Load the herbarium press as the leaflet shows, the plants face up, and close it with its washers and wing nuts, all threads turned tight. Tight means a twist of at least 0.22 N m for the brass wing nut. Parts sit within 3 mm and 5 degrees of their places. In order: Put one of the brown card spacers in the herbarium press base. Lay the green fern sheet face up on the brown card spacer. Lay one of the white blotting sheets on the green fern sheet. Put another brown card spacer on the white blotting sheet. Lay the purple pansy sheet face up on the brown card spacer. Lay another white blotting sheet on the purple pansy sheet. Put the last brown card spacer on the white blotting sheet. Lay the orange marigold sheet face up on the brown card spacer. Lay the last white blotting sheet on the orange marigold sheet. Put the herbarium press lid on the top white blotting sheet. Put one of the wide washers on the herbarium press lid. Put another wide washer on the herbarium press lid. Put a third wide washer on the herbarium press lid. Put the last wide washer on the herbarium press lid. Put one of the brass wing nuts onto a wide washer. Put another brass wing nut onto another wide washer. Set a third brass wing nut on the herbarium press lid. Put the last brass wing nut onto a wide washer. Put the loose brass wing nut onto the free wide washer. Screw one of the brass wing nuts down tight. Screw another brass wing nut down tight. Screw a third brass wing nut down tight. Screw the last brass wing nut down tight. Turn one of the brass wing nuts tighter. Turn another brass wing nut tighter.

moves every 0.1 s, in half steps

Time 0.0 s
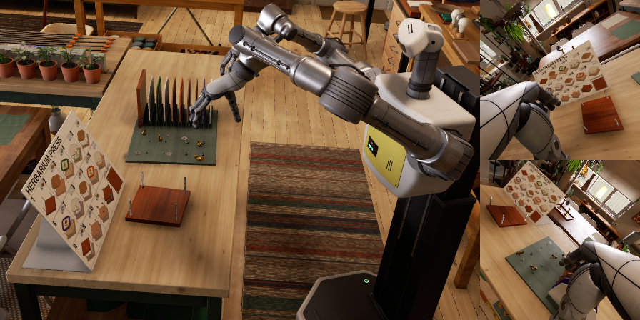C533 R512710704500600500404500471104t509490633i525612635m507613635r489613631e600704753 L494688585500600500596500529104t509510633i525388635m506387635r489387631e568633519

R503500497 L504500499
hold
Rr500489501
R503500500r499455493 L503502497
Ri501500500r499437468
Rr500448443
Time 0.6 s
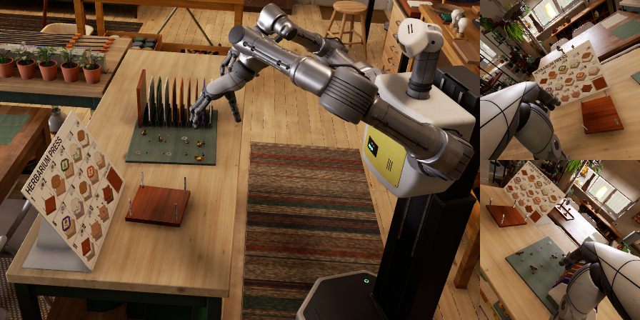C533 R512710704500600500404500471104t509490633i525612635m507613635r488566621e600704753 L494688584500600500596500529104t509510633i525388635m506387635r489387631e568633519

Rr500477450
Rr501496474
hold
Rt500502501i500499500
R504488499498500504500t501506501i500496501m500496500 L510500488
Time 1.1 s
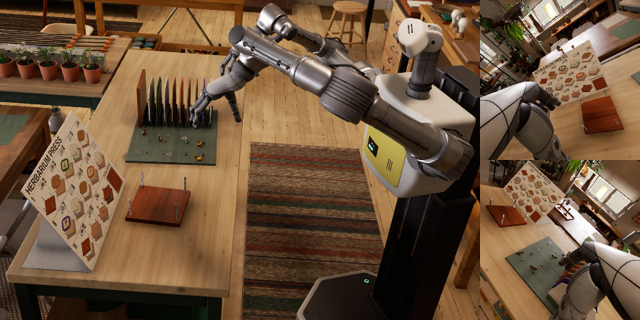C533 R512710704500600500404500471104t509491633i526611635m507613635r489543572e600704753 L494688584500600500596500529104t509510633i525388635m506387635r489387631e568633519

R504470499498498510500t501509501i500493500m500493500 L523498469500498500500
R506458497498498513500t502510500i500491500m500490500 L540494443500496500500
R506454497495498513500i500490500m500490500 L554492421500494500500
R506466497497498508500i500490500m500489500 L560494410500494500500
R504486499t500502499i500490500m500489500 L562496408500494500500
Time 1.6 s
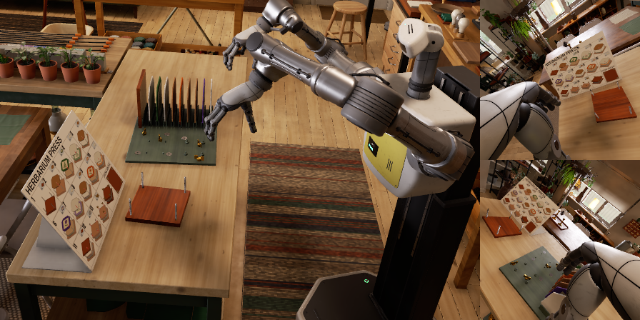C533 R512700704491600497405490470078t511502634i526596636m506597635r489543572e599705753 L506686566499600500594501533104t509510633i525388635m506387635r489387631e577631503

Rt501505500i500490500m500489500 L563498410501494499500
Rt501509500i500489500m500490500 L563498410500496497500e565496427
Rt502510500i500489500m500490500 L562498408499496499500
Rt502511500i500489500m500489500 L562498408499496499500
Rt502511500i500489500m500489500 L563500407499496499500
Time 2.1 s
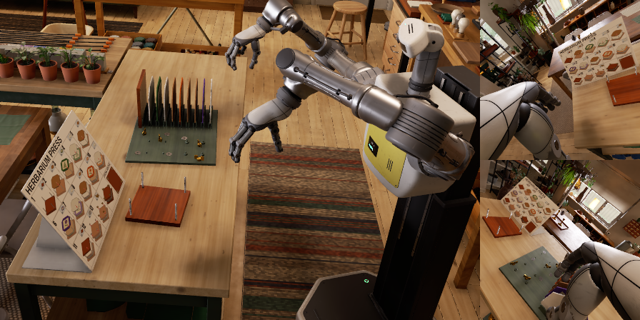C533 R512700704491600497405490470047t513516634i526578636m506579635r489543572e600705753 L522686541499600500593501537104t509510633i525388635m506387635r489387631e597631482

Rt502510500i500489500m500489500 L563502407499496499500
Rt502510500i500489500m500489500 L562502408500496497500
Rt502510500i500494500m500490500 L562500408500494497500e590520447
Rt502510501i500494500m500495500 L562502408e595520454
Rt502510501m500496500 L563502410500496500500
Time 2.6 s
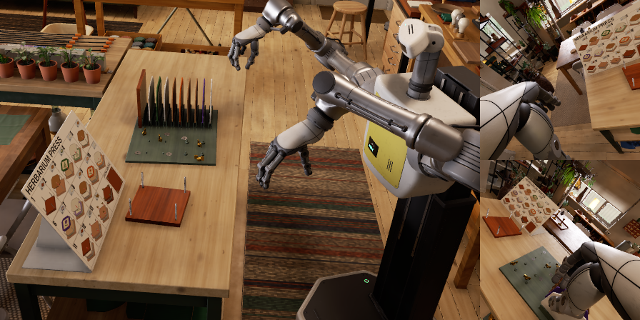C533 R512700704491600497405490470018t515531635i526565636m506565636r489543572e599706753 L539686517500600500592500540104t509510633i525388635m506387635r489387631e622637465

Rt500504499i499495499m500496499r501501499 L563502410500496500500
Rt501516494i498491496m500491496r501500497 L562504408499496499500
Rt500502500i500500499m501500500r500500499 L560504410499496499500
Ri501503501m500503501r500500501 L560504410499496499500
Ri501505502 L562504408499496499500
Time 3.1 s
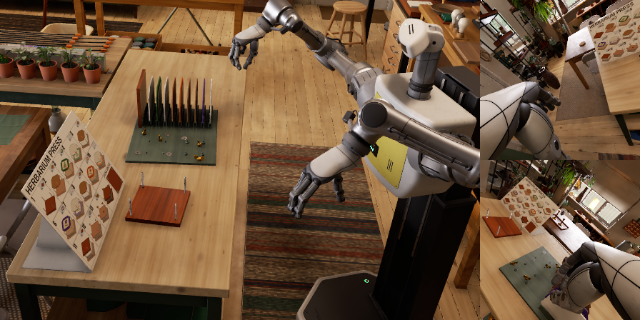C533 R512700704491600497405490470009t516538634i525563635m507563635r489543571e599705753 L555686492500600500590500544104t509510633i525388635m506387635r489387631e649648457

L562504411500496500500
L562504411500496500500
R503500500 L560504410499496499500
L560506410499496499500
L562506411500496500500e568536513
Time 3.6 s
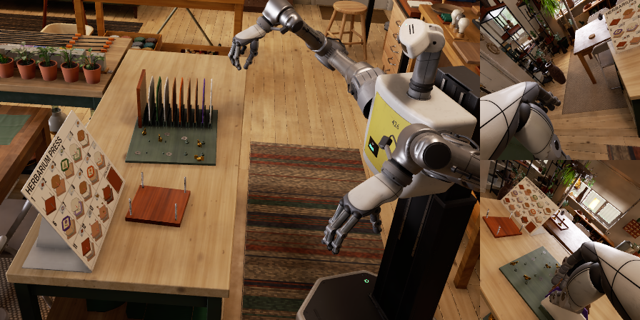C533 R512700704491600497405490470011t516537635i525563635m506564635r489544572e599705753 L572687467500600500588500547104t509510633i525388635m506387635r489387631e674659458

L562506411500496500500
L562506411500496500500
L562508411499494499500
L560508412
L560508412500496500500e536524515
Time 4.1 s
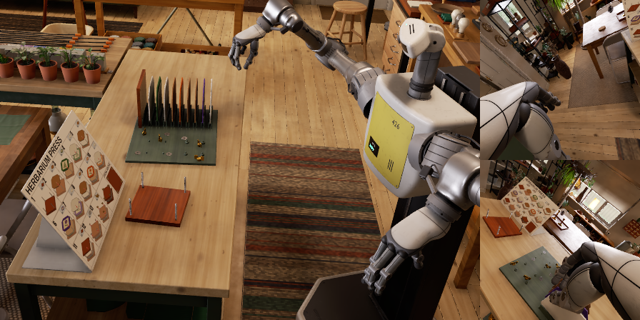C533 R512700704491600497405490470011t516537635i525563635m506564635r489544572e599705753 L588689442500600501587500550104t509510633i525388635m506387635r489387631e690667463

L560508412500494500500e528524512
L545506435
L520504472
hold
hold
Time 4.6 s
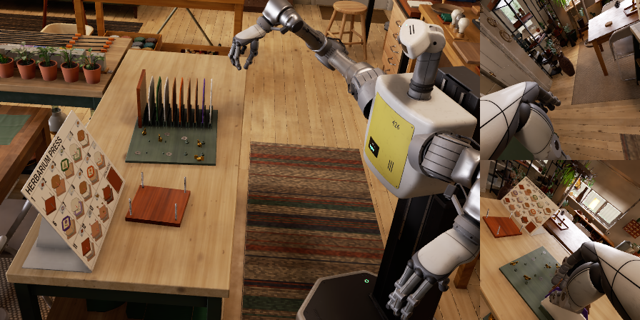C533 R512700704491600497405490470011t516537635i525563635m506564635r489544572e599705753 L596690431500600501586500552104t509510633i525388635m506387635r489387631e695671465

R501502501
hold
L504502502
R503502500 L504502502
R504502502
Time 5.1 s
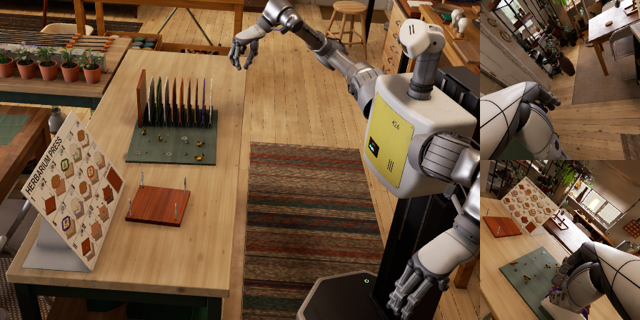C533 R512700704491600497405490470011t516537635i525563635m506564635r489544572e599705753 L596690431500600500585500552104t509510633i525388635m506387635r489387631e695671465

hold
hold
L503502500e496508496
L506502497500498500500e488532487
Le488536487
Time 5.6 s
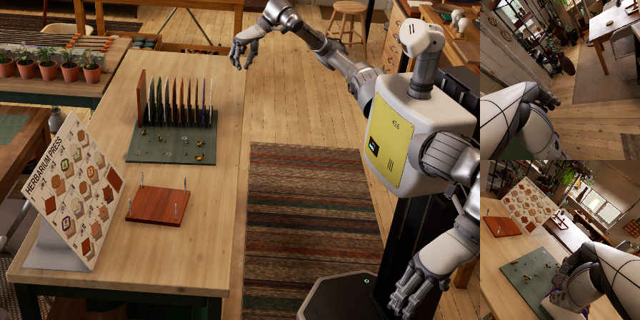C533 R512700704491600497405490470011t516537635i525563635m506564635r489544572e599705753 L596690431500600500585500553104t509510633i525388635m506387635r489387631e694674464

L501502499
hold
hold
hold
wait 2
R503496500 L503496500
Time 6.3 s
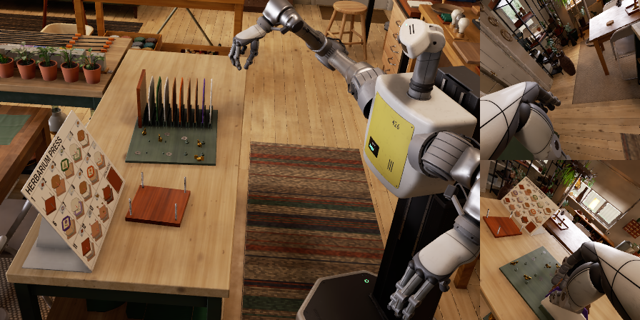C533 R512700704491600497405490470011t516537635i525563635m506564635r489544572e599705753 L596690431500600500585500553104t509510633i525388635m506387635r489387631e693676463

R503486500e500482500 L503486500e499484499
R501476501e500468500 L501474501e500470500
R501466501e500458500 L501464501e500458500
R501456501e497452500 L504456502e497454500
R501446501e494444500 L501446501e496450498
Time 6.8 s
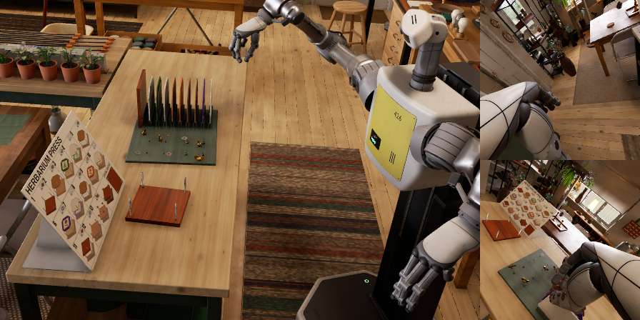C533 R512691704491600497405490470011t516537635i525563635m506564635r489544572e599697753 L596681431500600500585500553104t509510633i525388635m506387635r489387631e693668463

R503450500e496448501 L501450501e494452497
R503460500e499456501 L501460501e499456499
R501464501e500458500 L503464500e500458500
R501458501e499454501 L503458500e499456499
R501460501e499456501 L503460500e499458499
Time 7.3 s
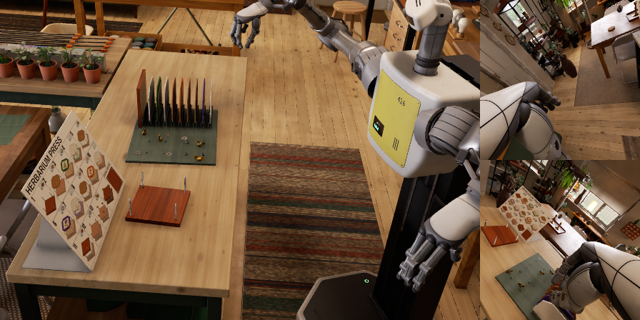C533 R512678704491600497405490470011t516537635i525563635m506564635r489544572e599685753 L596669431500600500585500553104t509510633i525388635m506387635r489387631e693656463

R503462500e500458500 L503462503e499458499
R503462500e500458500 L503462503e499458499
R501458501e500454500 L501458501e499454499
R501456501e499452501 L503456500e497452500
R501464501e500460500 L503464500e499460499
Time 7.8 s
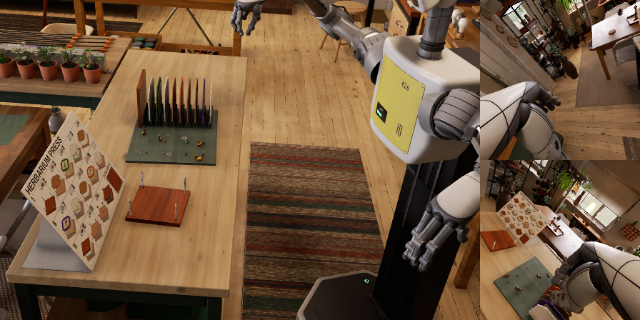C533 R512667704491600497405490470011t516537635i525563635m506564635r489544572e599673753 L596657431500600500585500553104t509510633i525388635m506387635r489387631e693644463

R504466502e500460500 L501464501e499460499
R503460500e500454500 L501458501e499454499
R501462501e500456500 L503462500e500456500
R501472501e503464500 L504474502e501462501
R503486500e503478500 L501486501e501476501
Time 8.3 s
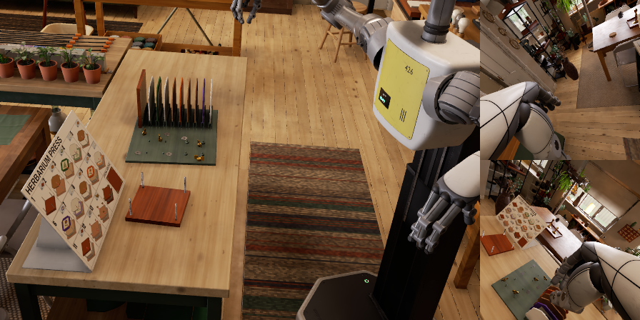C533 R512657704491600497405490470011t516537635i525563635m506564635r489544572e599663753 L596648431500600500585500553104t509510633i525388635m506387635r489387631e693634463

R503496500
hold
hold
hold
L504498502
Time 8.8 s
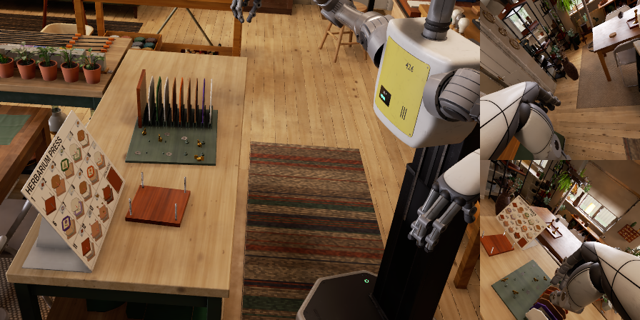C533 R512656704491600497405490470011t516537635i525563635m506564635r489544572e599662753 L596647431500600500585500553104t509510633i525388635m506387635r489387631e693633463

B502501497
B509505486
L500502500 B520510468
B530515452
B537517443
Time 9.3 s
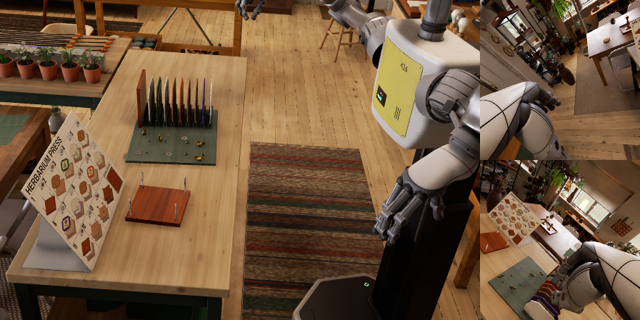C533 R516656709490599497403490476011t516537635i525563635m506564635r489544572e606662751 L582645431499600500588501547104t509510633i525388635m506387635r489387631e674633454

B539518440
B537517443
R506502506 B530515452
B519510468
B508504486
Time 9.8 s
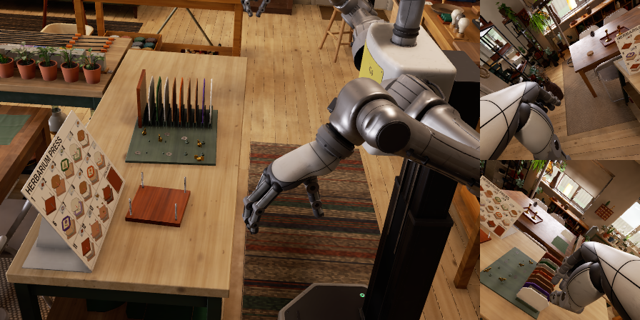C533 R520656720491600500400491497011t516537635i525563635m506564635r489544572e619662744 L526647434501600501596499527104t509510633i525388635m506387635r489387631e630633440

hold
hold
hold
hold
hold
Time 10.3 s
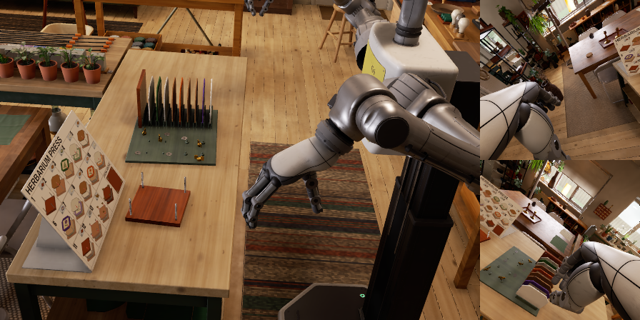C533 R522656721490600500401490498011t516537635i525563635m506564635r489544572e620662744 L527646436500600500596500527104t509510633i525388635m506387635r489387631e629633439

hold
hold
hold
hold
R477488502
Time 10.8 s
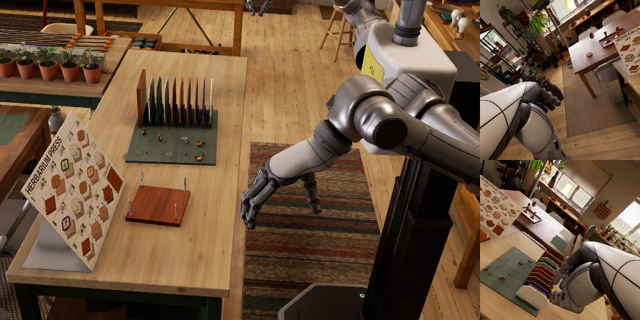C533 R522656721490600500401490498011t516537635i525563635m506564635r489544572e619662744 L527646435500600500596500527104t509510633i525388635m506387635r489387631e629633439

R448478506
R418486509500500503500
R394502513
R389534514500500506500
R396564516500502508500e465432495
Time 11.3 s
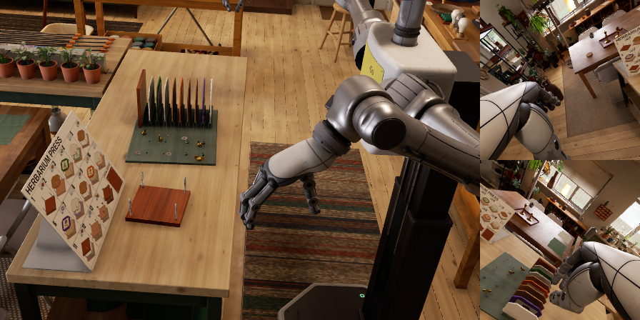C533 R498656723490599499401490497011t516537635i525563635m506564635r489544572e608644745 L527647435500600500596500527104t509510633i525388635m506387635r489387631e629633439

R410586516500502508500
R423596515501500507500e465410484
R447580514501500507500e471414481
R470558512e480488497
R479550507e481558512
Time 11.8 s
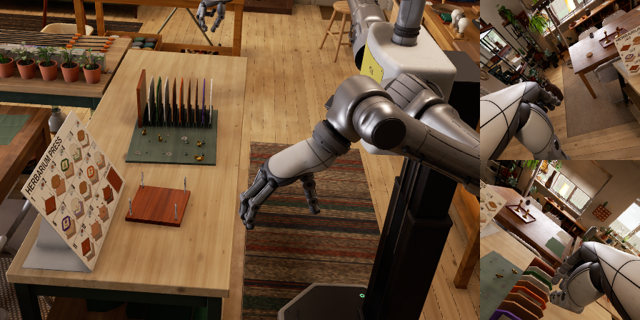C533 R481675727487599500401487497011t516537635i525563635m506564635r489544572e600627742 L527646435500600500596500527104t509510633i525388635m506387635r489387631e629633439

R477548505498500504500e473574512
R474554508e479572509
R470580509500500506500
R464606509
R472612508501500504500
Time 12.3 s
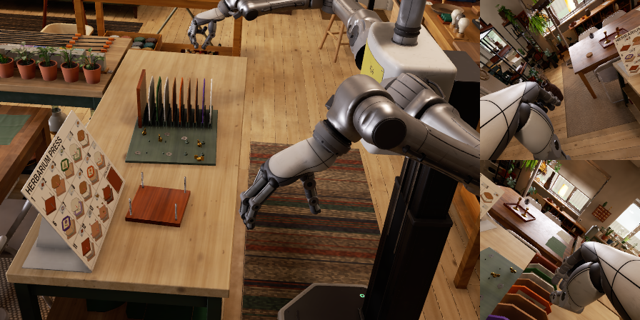C533 R472696729483599499401483497011t516537635i525563635m506564635r489544572e593650744 L527646435500600500596500527104t509510633i525388635m506387635r489387631e629633439

R483602508501500504500
R497586506
R507572504498502504500
R508562503
R508556503501500501500
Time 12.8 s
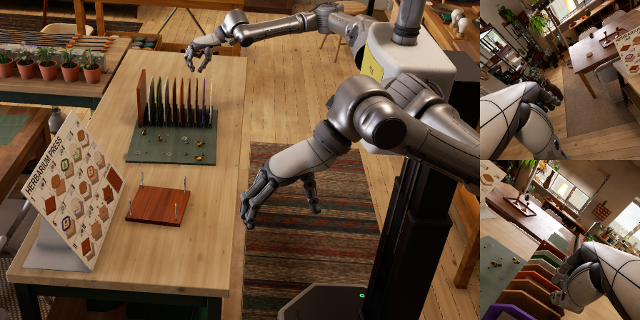C533 R470718730481598499402481498011t516537635i525563635m506564635r489544572e592668742 L527646435500600500596500527104t509510633i525388635m506387635r489387631e629633439

R504542502
R503532500
hold
R503504500
hold
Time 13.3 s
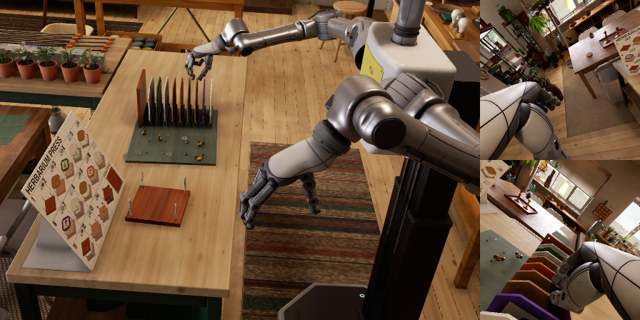C533 R470725730481598499402481498011t516537635i525563635m506564635r489544572e592672741 L527646435500600500596500527104t509510633i525388635m506387635r489387631e629633439

hold
hold
hold
R500502500
hold
R501500501
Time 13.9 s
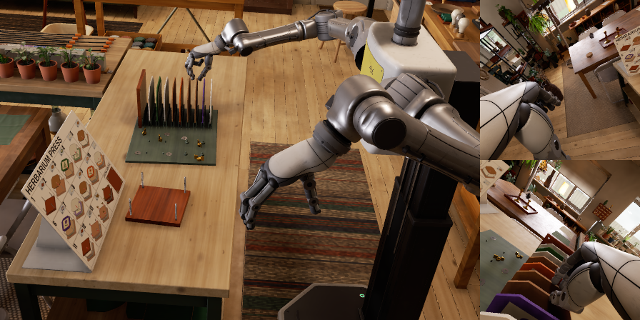C533 R470725730481598499402481498011t516537635i525563635m506564635r489544572e592672741 L527646435500600500596500527104t509510633i525388635m506387635r489387631e629633439

hold
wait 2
R501508499
R503518497
R504526499500500503500
R504532499
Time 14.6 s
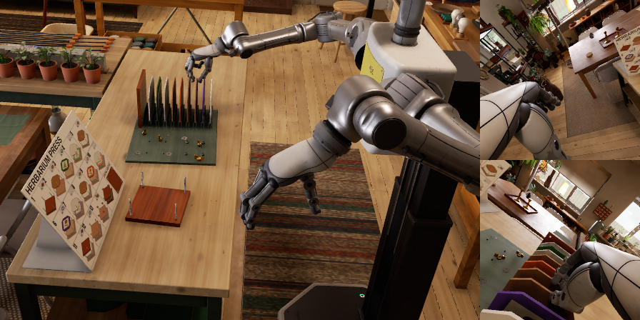C533 R470728730480598499402480498011t516537635i525563635m506564635r489544572e592675740 L527646435500600500596500527104t509510633i525388635m506387635r489387631e629633439

R503528500
R501520501
R501512499
hold
hold
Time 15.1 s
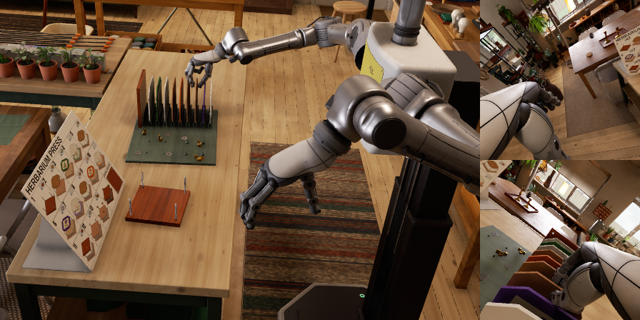C533 R470733730479598499402479498011t516537635i525563635m506564635r489544572e592678739 L527646435500600500596500527104t509510633i525388635m506387635r489387631e629633439

hold
Rt501505500i500497500m500497500
Rt501506500i500496500m500496500
Rt501506500i500495500m500495500
Rt501506500i500495500m500495500
Rt500502499i500499500m501500500
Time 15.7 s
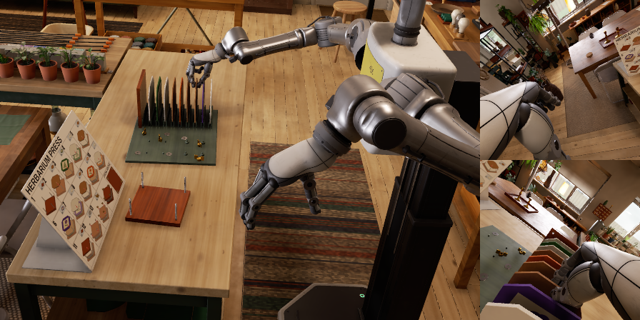C533 R470733730479598499402479498001t517542636i526559636m507559636r489544572e592678739 L527646435500600500596500527104t509510633i525388635m506387635r489387631e629633439

Rt501509497i499497499m500498498r500500499
R501504501t502515494i498494497m500495496r500500497
Rt502518493i498492496m499492496
R503500500t502517493r500500497
R503496500t501516494i498491497r500500497
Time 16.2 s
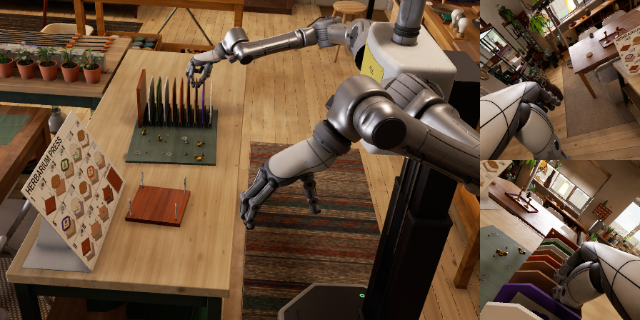C533 R470733730479598499402479498000t517544634i525560635m507560635r489544569e592678739 L527646435500600500596500527104t509510633i525388635m506387635r489387631e629633439

R503480500t501516494m499492496r500500497
R503458500t501516494r500500497
R503436500t501516494r500500497
R503414500t501516494r500501497
R503396500t501516494r500501497
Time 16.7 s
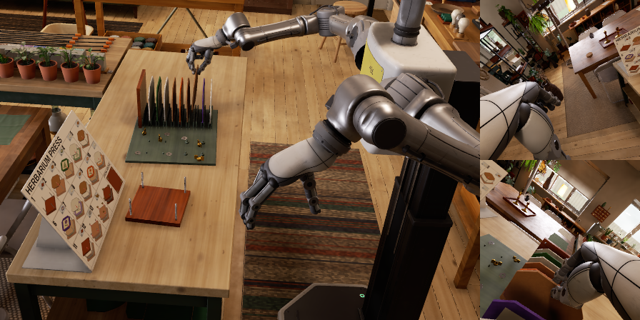C533 R470716730479598500402479498000t517544634i525559636m506559634r489544563e593669742 L527646435500600500596500527104t509510633i525388635m506387635r489387631e629633439

R501384499t501516494m500493497
R497382497500502497500t501516494r500501498
R489386494500506494500t501516494
R467408479499514487500t501516494r499502499
R439440462495526477500t501516494
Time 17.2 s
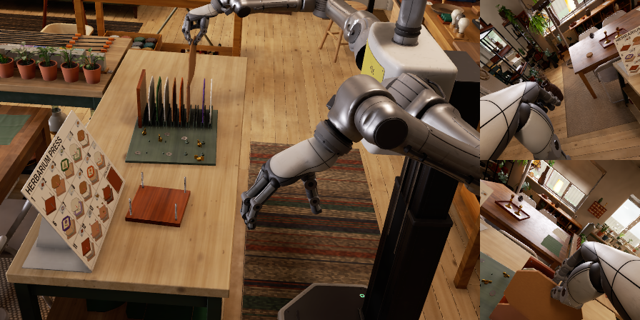C533 R467689728484599500401484503000t517544634i525559636m507559635r489546561e586652743 L527646435500600500596500527104t509510633i525388635m506387635r489387631e629633439

R418468443494536470500t501516494
R410486426494540467500t501516494
R415498410492542466500t501516494
R423510399490542466500t501516494
R433520392488542467500t500516494
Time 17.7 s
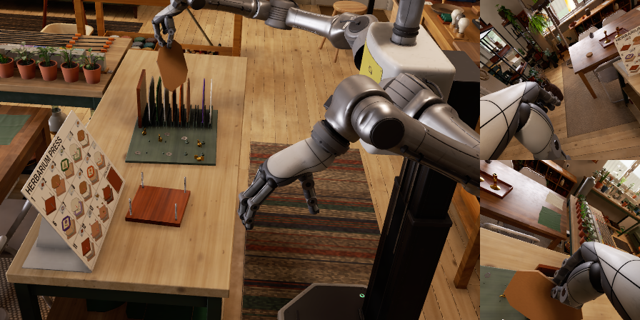C533 R443686704517598489411520542000t517544634i525559636m507559635r488547560e545658723 L526647435500600500596500527104t509510633i525388635m506387635r489387631e629633440

R443532388485542470500t500516494
R453544387484540471500t500516494
R462552387482540473500t500516494
R470554388479538475500t500516494
R479558388478538480500t500516494m500494497
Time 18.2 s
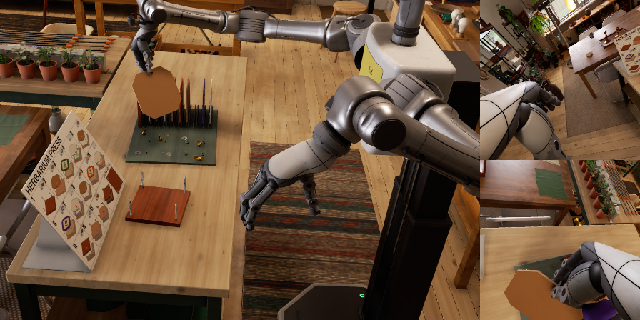C533 R432698672533587462442550564000t517544634i525559636m507559634r488547560e519660692 L527647435500600500596500527104t509510633i525388635m506387635r489387631e629633440

R489560389476538481500t500516494
R500562392474538484500t500516494
R508566393471538484500t500516494
R517570396469540485500t500516494i499491496e501550466
R527570397469540488500t500516494
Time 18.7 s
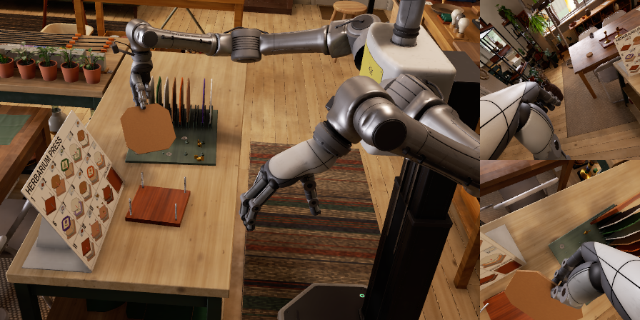C533 R433715640526567431476574563000t517544634i526559635m507559634r488547560e515670676 L527647435500600501596500527104t509510633i525388635m506387635r489387631e629633440

R538568401466540491500t500516494
R550566408465542492500t500517494i498492497
R561564417465542495500t500517493
R564558431472538499500t500517493
R564552445482530501500t500517494
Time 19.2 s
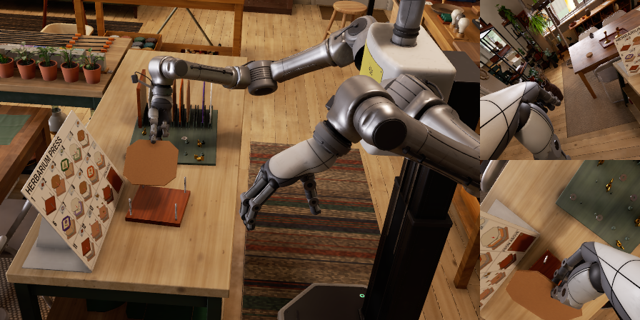C533 R446731616498544410500590544000t517544634i526559635m507559634r488547560e529700679 L527646435500600501596500527104t509510633i525388635m506387635r489387631e629633440

R553552460490522501500t500517494
R533558477497512500500t500517494
R517558492501506499500t500517494m499494498
R507546499t500517494e509516483
R504530502501500499500t500517494
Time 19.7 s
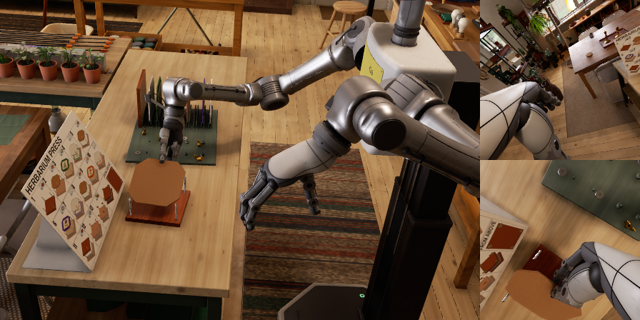C533 R452744611490543410505590542000t517544635i526559635m507559635r488547560e539712677 L527647435500600500596500527104t509510633i525388635m506387635r489387631e629633439

R503512503t500517493
Rt500517493
R501500501t500517494
Rt500516494
R501506501501500501500t500517494
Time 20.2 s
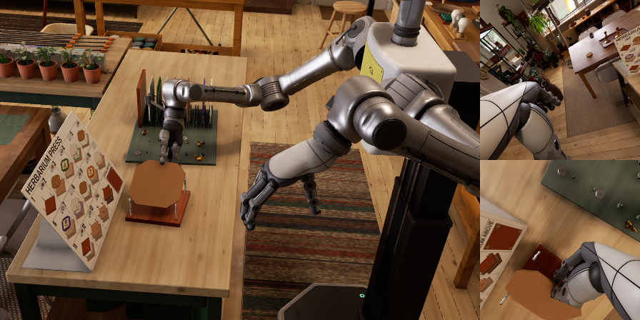C533 R452745611490543410504590543000t517543635i526559635m507559635r488547560e539713676 L527647435500600500596500527104t509510633i525388635m506387635r489387631e629633440

R503518503t500517494
R503534503504498499500t500517494
R506548503507496499500t500517493
R504554502510496499500t500517493
R503552503511498500500t500517493
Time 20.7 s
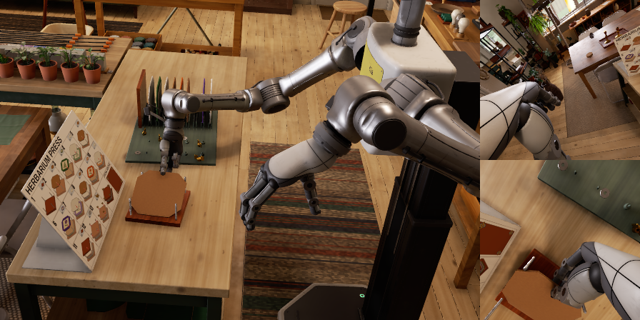C533 R453756611493549413504587549000t517544634i526559635m507559635r488547560e540714674 L527647435500600500596500527104t509510633i525388635m506387635r489387631e629633440

R503548503513500499500t500516494m499493497
R503544503513502499500t500516494
R503536503511500500500t500516494
R503522503t500516494m500492496
R501512504503500500500t500515494
